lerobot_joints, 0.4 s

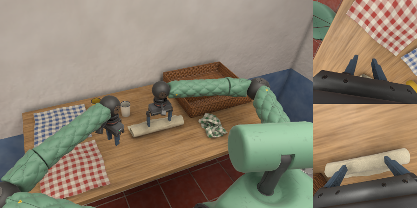R joints 88 36 -87 108 -92 92 -102, 733 -68 81, 0 -1 -100, 10 99 -1, 110. L joints 91 52 -86 118 93 -94 -4, 679 211 124, 0 0 -100, 94 34 0, 40. Torso joints 541. Base. Camera -130 466 1019, 67 -40 -63, -48 -87 4
{"right_j1.pos": 88.0, "right_j2.pos": 35.9, "right_j3.pos": -86.8, "right_j4.pos": 107.7, "right_j5.pos": -91.8, "right_j6.pos": 92.4, "right_j7.pos": -102.4, "right_grip.pos": 100, "left_j1.pos": 91.3, "left_j2.pos": 52.4, "left_j3.pos": -86.0, "left_j4.pos": 117.9, "left_j5.pos": 92.6, "left_j6.pos": -93.8, "left_j7.pos": -4.3, "left_grip.pos": 37, "t1.pos": 540.5, "forward.pos": 0.0, "left.pos": 0.0, "turn_left.pos": 0.0}

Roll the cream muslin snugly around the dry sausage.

{"right_j1.pos": 87.6, "right_j2.pos": 36.3, "right_j3.pos": -87.0, "right_j4.pos": 109.2, "right_j5.pos": -92.0, "right_j6.pos": 92.2, "right_j7.pos": -101.4, "right_grip.pos": 100, "left_j1.pos": 91.3, "left_j2.pos": 52.4, "left_j3.pos": -86.0, "left_j4.pos": 118.0, "left_j5.pos": 92.5, "left_j6.pos": -93.8, "left_j7.pos": -4.2, "left_grip.pos": 37, "t1.pos": 540.5, "forward.pos": 0.0, "left.pos": 0.0, "turn_left.pos": 0.0}
